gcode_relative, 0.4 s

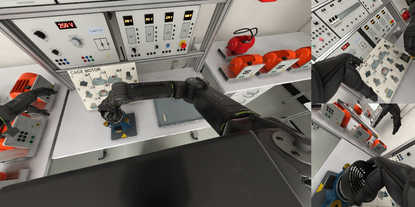R 387 162 233, 1 1 -100, 35 94 1, 81, tips 13 -11 102, 17 96 99, 3 94 104, -11 91 102, -23 88 86. L 429 382 337, 38 -18 -91, -82 38 -42, 81, tips 13 10 103, 18 -89 104, 3 -90 105, -11 -90 102, -24 -88 86. Base. Camera 118 -11 721, 49 -10 -86, -20 -98 0

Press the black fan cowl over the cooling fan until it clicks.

T1 G91 G1 X0.8 Y-0.1 Z-17.9 A-0.6 B-0.3 C0.0 S78.8
T1 M100 (ring) -1.0 -2.3 1.2
